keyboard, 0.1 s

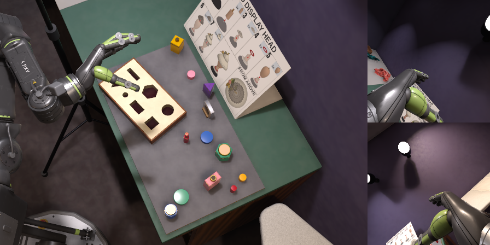R -112 1076 -39, 30 3 95, 92 -28 -28, 96, tips 15 -12 123, 21 106 124, 4 106 125, -13 107 122, -28 104 102. L -81 946 515, 98 19 5, 0 25 -97, 96, tips 15 12 123, 21 -106 124, 4 -106 125, -13 -107 122, -28 -104 102. Base. Camera 1486, 3 93 36, 100 -3 0

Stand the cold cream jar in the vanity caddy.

L> d1 f2
